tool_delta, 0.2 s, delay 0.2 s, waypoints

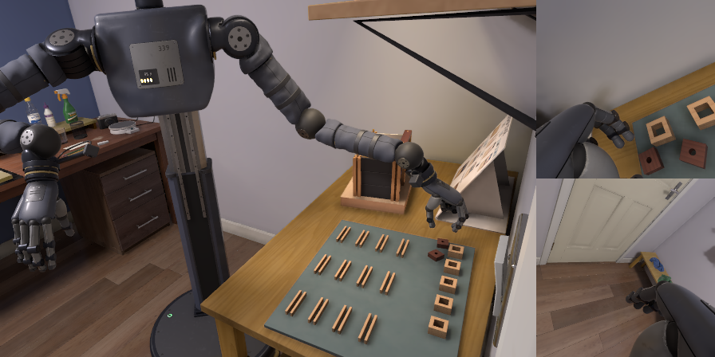R -467 412 640, 0 100 0, 12 0 -99, 96, tips 15 -12 123, 21 106 124, 4 106 125, -13 107 122, -28 104 102. L 436 591 884, 0 100 0, -95 0 32, 40, tips 15 -19 124, 24 -75 126, 6 -74 126, -10 -40 66, -22 -39 59. Base. Camera 664, -4 42 91, 100 9 0

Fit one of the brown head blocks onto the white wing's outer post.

R500499500 L505498510500500500499t500500500i500501500m500500500r500500499l500500500 B500500500
